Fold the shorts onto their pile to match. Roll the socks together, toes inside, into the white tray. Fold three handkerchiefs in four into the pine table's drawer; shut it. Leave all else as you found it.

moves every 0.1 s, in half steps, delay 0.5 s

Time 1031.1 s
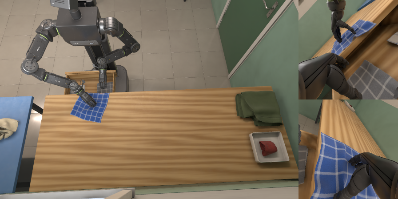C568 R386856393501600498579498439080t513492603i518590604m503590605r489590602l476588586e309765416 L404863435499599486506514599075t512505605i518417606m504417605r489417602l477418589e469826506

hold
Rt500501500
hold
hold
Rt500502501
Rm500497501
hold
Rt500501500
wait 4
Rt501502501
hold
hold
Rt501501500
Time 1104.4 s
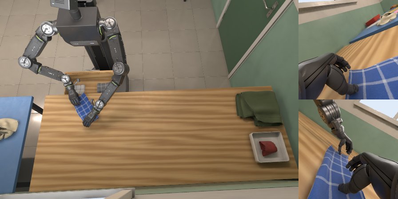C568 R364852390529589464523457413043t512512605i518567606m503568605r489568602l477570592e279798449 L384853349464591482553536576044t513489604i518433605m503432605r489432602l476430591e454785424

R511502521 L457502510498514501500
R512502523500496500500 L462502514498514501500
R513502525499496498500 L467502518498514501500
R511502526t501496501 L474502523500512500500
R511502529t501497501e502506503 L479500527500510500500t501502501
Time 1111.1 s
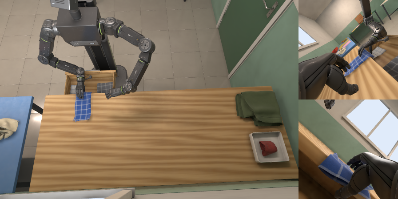C568 R367860406507568427507427432069t513498605i518580606m503580605r490580603l477580590e293824476 L433825392466594497594534507044t512489604i518433605m503432605r489432602l476430591e499756450

R497490511493500500500t500507500i500496500m500497500l500499500e499502514
R498490513493500500500t500509500e502504522
R498490513494500499500t500499500i500499500r500502500l499504499e503504524
R498488513494500499500
R497488511494500499500t500495500i500501500r500502500
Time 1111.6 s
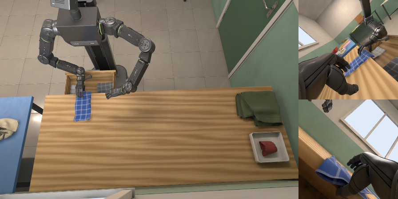C568 R367857407507564424507423436065t513501605i518578606m503579605r490577603l477576591e293824477 L433825392466594497594534507044t512489604i518433605m503432605r489432602l476430591e499756450

R499488510
R498488508497500499500t500501500i500499500m500499500r500499500l500499500
R499488506497500499500t500502500r500495500l500495501
R499488506t500500499m500498500r500499500l500499500
R499488503t500501500m500499500r500496500l500497500
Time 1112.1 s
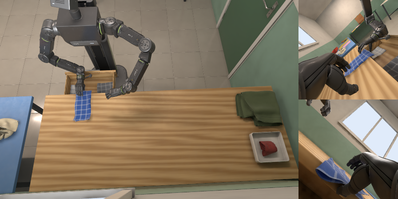C568 R367855409507561421506420440060t513503605i518576606m503576605r490576603l477577591e293824481 L433825392466594497594534507044t512489604i518433605m503432605r489432602l476430591e499756449

R499490503t500506500i500496500m500497500r500497500l500497500
Rt500502500i500501500m500499500r500499500l500500501
Rt500499500i500499500r500503500l500503500
Ri500501500m500501500
R498498501t500498500
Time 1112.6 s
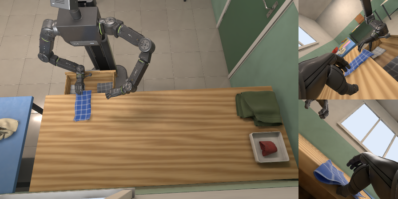C568 R367853410508559420506419441058t513504605i518575606m503575605r490574603l477575591e293824481 L433825392466594497594534507044t512489604i518433605m503432605r489432602l476430591e499756449

hold
hold
R499498498503500501500i500501500r500497500l500497500
R501496497504500500500t500505500i500499500m500498500r500495500l500495500
R500496496507500500500t500501500r500499500l500498500
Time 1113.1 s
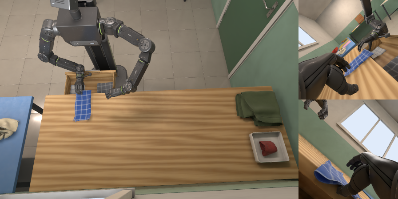C568 R367852410508559420506419441057t513505605i518574606m503574605r490575603l477576591e292824481 L433825392466594497594534507044t512489604i518433605m503432605r489432602l476430591e499756449

R500496496507500500500t500504500i500497500m500495500r500496500l500497500
R500496496508500502500t500504500i500496500m500495500
R499498498510500501500m500495500r500496499l500495500
R499498498510500501500t500504500i500496500m500495500r500496499
R498500501510500501500t500504500i500496500m500495500r500495500l500495500
R498500501507500500500t500504500i500496500m500495500r500495500
R498502501507500500500t500504500i500495500m500495500r500495500l500495500
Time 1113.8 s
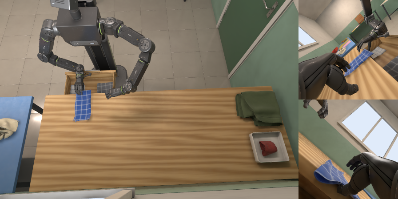C568 R367852409508562422506422438053t513507605i518573606m503572605r490572603l477572592e292824481 L433825392466594497594534507044t512489604i518433605m503432605r489432602l476430591e499756449

R498502501507500500500t500504500i500495500m500496500r500496500
Rt500504500i500494500m500495500r500495500l500496500
R498502501504500500500t500504500i500494500l500497500
R499502503503500501500t500505500i500494500m500495500r500495500l500495500
R499504506503500501500t500505500i500494500
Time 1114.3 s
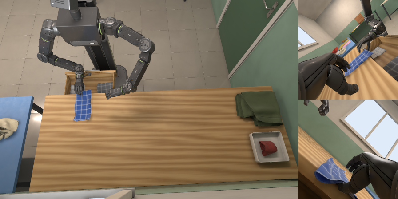C568 R367852409507567426507426433040t513513605i518567606m503564605r490565602l477565592e292823481 L433825392466594497594534507044t512489604i518433605m503432605r489432602l476430591e499756449

R499504506t499505500i500494500m500495500r500495500l500495500
R497504507503500501500t499505500
R497504507t500504499i500497499m500498499r500494500l500494500
R498504508t501509498i500494499m500497499r500493500l500493500
R500504507502500499500t500505500i500495500m500495500r500496500l500496500
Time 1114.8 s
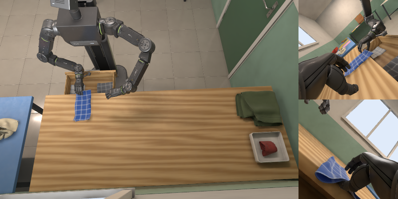C568 R367852409507570429507429430027t513518605i518559606m503558605r490558602l477560592e291823481 L433825392466594497594534507044t512489604i518433605m503432605r489432602l476430591e499756449

R500504507
R499504506t499502501i500496500m500496500r500497500l501497500
R499502506t500504500i500494500m500495500r500495500l501495500
Rt500505500i500494500m500495500
Rt500505500i500494499m500495500r500495500l500495500
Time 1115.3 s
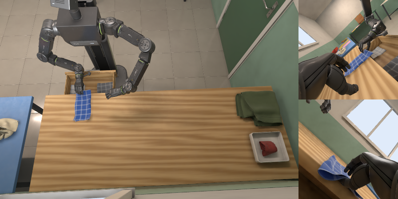C568 R367853410507571430507430429014t513526604i518552605m503553605r490550602l476552592e291823481 L433825392466594497594534507044t512489604i518433605m503432605r489432602l476430591e499756449

R499500503t500505500i500493498m500495500r500495500l500495500
Rt500507499m500494499r500495500l500495500
Rt500506498i499497499m500498499
Rt501513496i499493498m501496498
Rt502520493i498490496m501494497
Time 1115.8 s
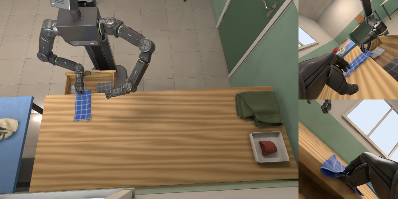C568 R367854411507572431507430429001t513531605i518545606m503545606r490544602l477546592e291823482 L433825392466594497594534507044t512489604i518433605m503432605r489432602l476430591e499756449

Rt502522492i499489496m501493497
hold
hold
Ri497490496
hold
hold
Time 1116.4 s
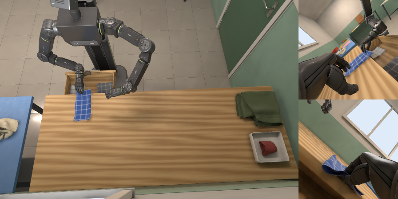C568 R367854411507572431507430429000t512531606i518543606m503543606r490539602l477540592e291823482 L433825392466594497594534507044t512489604i518433605m503432605r489432602l476430591e499756449

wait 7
R499496510504500500500
R498490520507500500500
R499480529516498499500
R500472531521496496500
R500464519528494492500
R501458502531492490500
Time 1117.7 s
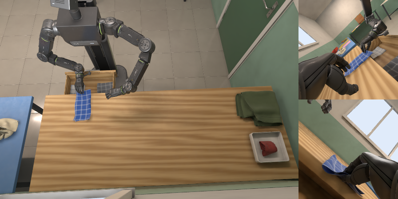C568 R367854411507572431507430428000t512531606i519542606m503544607r490539602l477540592e291823482 L433825392466594497594534507044t512489604i518433605m503432605r489432602l476430591e499756449

R501456483530492491500e479480459
R501454471528492492500e485480448
R501456464528492492500e488480442
R502456461529492494500
R503458458531492497500
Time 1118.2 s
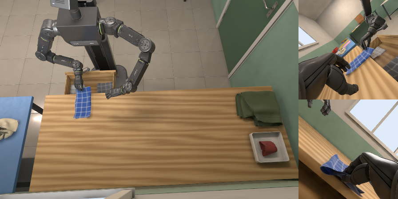C568 R367850416510581442507441419000t512531606i519542606m503544607r490539602l477540592e288822483 L433825392466594497594534507044t512489604i518433605m503432605r489432602l476430591e499756449

R502458457534494498500
R503462456534494498500
R504466457534494498500
R503472458533494501500
R503476458533496501500e518474430
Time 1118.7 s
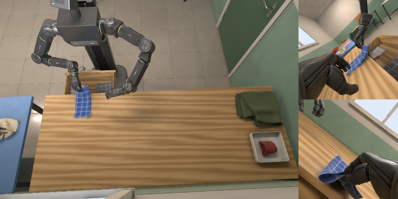C568 R368841410517591461510459409000t512531606i519542606m503544607r490539602l477540592e285818473 L433825392466594497594534507044t512489604i518433605m503432605r489432602l476430591e499756449

R503480458534496502500e510454417
R503482458535498504500e502432407
R501484460534498505500e501424410
R500486462533498503500e505430424
R500488469528498504500e508444441 L499498503
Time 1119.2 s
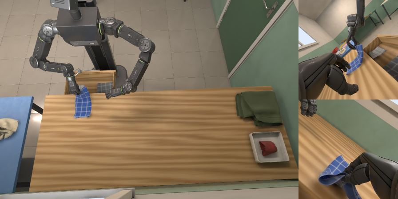C568 R368835401519597486513483402000t512531606i519542606m503544607r490539602l477540592e288814459 L433825392466594497594534507044t512489604i518433605m503432605r489432602l476430591e499756450

R500490477523500502500e509458457
R499492487e508474474
hold
hold
hold
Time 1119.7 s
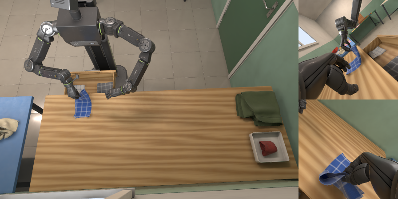C568 R369832393516598510515508401000t512531606i519542606m503543607r490539602l477540592e289802442 L433825392466594497594534507044t512489604i518433605m503432605r489432602l476430591e499756450

hold
hold
hold
hold
hold
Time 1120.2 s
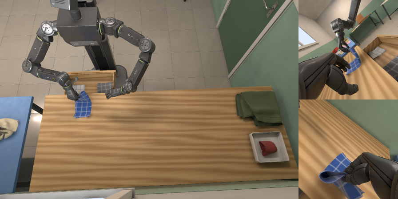C568 R369831390515597518515516402000t512531606i519542606m503543607r490539602l477540592e290796436 L433825392466594497594534507044t512489604i518433605m503432605r489432602l476430591e499756450

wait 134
R501502490508500502500e508488486
R502502480515498505500e516478473
R502504468520498506500e524466462
R502504461524500509500e529460456
R502504457527500509500e534456453
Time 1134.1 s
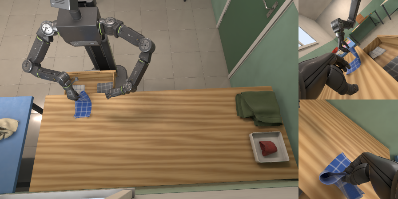C568 R369831390515597518515515402000t512531606i519542606m503543607r490539602l477540592e290796436 L433825392466594497594534507044t512489604i518433605m503432605r489432602l476430591e499756450

R500506455527500509500e542456453
R500508458526500508500e542460458
R501510460523502507500e545466463
R499518461521502508500e547472466
R499524461521502508500e553472467
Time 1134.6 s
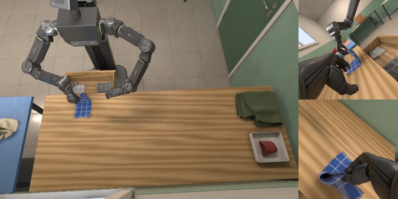C568 R370832385511595530515528405000t512531606i519542606m503543607r490539602l477540592e293792431 L433825392466594497594534507044t512489604i518433605m503432605r489432602l476430591e499756450

R500528462521502508500e558474469
R499530463520502509500e562476471
R501530467516502507500e561482477
R499532468511502507500e560484479
R499534472509502506500e559490485
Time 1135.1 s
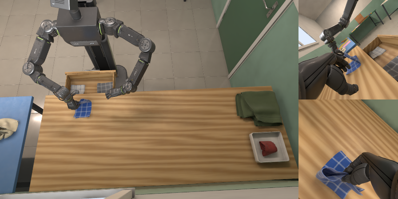C568 R370835377505588547512547412000t512531606i519542606m503543606r490539602l477540592e302784423 L433825392466594497594534507044t512489604i518433605m503432605r489432602l476430591e499756450

R498536473509502506500e564492486
R499536479506502506500e563494487
R499534484503502505500e556496491
R500530488500502507500
R499526494
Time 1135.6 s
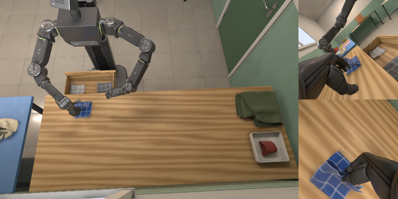C568 R370841369501581559508559419000t512531606i519542605m503543606r490539602l477540592e314779417 L433825392466594497594534507044t512489604i518433605m503432605r489432602l476430591e499756450

R499518498499500506500
hold
hold
hold
hold
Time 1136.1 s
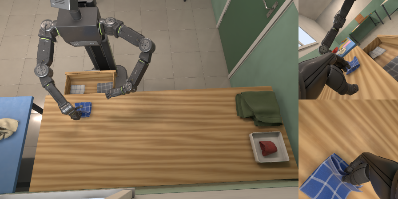C568 R370849365498578562504562422000t512531606i519542605m503543606r490539602l477540592e326778415 L433825392466594497594534507044t512489604i518433605m503432605r489432602l476430591e499756450

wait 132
R499504503497500499500
R499508503494500499500
R498510501488500500500t502517494i498493497m500496497r499502500l499502500
R498508501483500499500t501510497i499498499m500498498r499504500l499504500
R497506499477500500500t500500498i499507500m500506499r499512501l499510500
R498502497473500498500t501504499i500502500m500501500r500505500l500504500
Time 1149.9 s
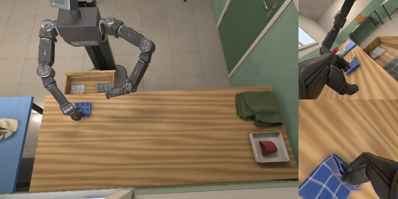C568 R370850364497578562503562422000t512531606i519542605m503543606r490539602l477540592e329779415 L433825392466594497594535507044t512489604i518433605m503432605r489432602l476430591e499756450

R499500494471500499500t501498499i500510500m500506500r501508500l500507500
R499498494473500498500t501499500i500504500m500502500r501501499l501503500
R499498494476500499500t500493499i500508499m500507499r500507500l501507500
R499498494476500499500t500498500i500500499m500501500r500501500l501503500
R499498494477500498500t500493500i500505500m500506500r500506500l500507500
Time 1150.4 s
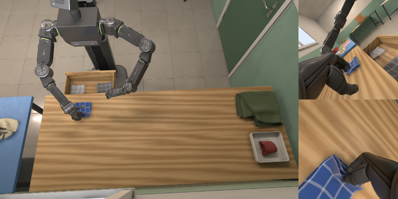C568 R371853364497584555503555416000t512531606i518543606m503544606r489543602l476544592e325779415 L433825392466594497594535507044t512489604i518433605m503432605r489432602l476430591e499756450

R500498496480500498500t500497500i500502500m500503500r500503500l500503500
R500498496481500500500t500492500i500508500m500508500r500508500l500508500e489492502
R498498497483500499500t500498500i500502500m500502500r500502500l500502500
R498496497483500499500t500494500i500506500m500506500r500506500l500506500
R498496497483500499500t500498500i500502500m500502500r500502500l500502500
